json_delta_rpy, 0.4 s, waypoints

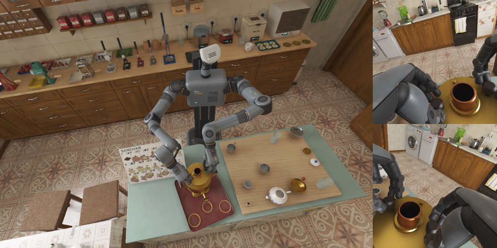R 684 -132 278, -17 29 -94, 87 50 0, 24, tips 17 27 123, 25 68 124, 6 67 124, -14 43 56. L 640 -30 280, 17 -31 -94, -87 -50 0, 24, tips 17 -27 123, 25 -68 125, 6 -67 124, -13 -42 57. Base. Camera 1034 -65 1238, -60 -7 -80, -1 100 -8

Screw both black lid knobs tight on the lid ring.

{"right": {"position": {"x": 2.0, "y": 2.0, "z": 2.0}, "rotation": {"roll": 0.1, "pitch": -0.4, "yaw": 35.9}, "grip": 0.26, "thumb": {"thumb_x": 0.0, "thumb_y": -1.0, "thumb_z": 0.0}, "index": {"index_x": 0.0, "index_y": 0.7, "index_z": -0.1}, "middle": {"middle_x": 0.0, "middle_y": 0.3, "middle_z": -0.1}, "ring": {"ring_x": 0.0, "ring_y": -1.0, "ring_z": 5.0}}, "left": {"position": {"x": 0.0, "y": -2.0, "z": 0.0}, "rotation": {"roll": 0.4, "pitch": 0.3, "yaw": 35.8}, "thumb": {"thumb_x": 0.0, "thumb_y": 1.0, "thumb_z": 0.0}, "index": {"index_x": -0.3, "index_y": 0.8, "index_z": -0.2}, "middle": {"middle_x": 0.0, "middle_y": 0.6, "middle_z": 0.0}, "ring": {"ring_x": 0.0, "ring_y": 1.0, "ring_z": 4.9}}, "base": {"forward": 0.1, "left": 0.0, "turn_left": 0.0}}
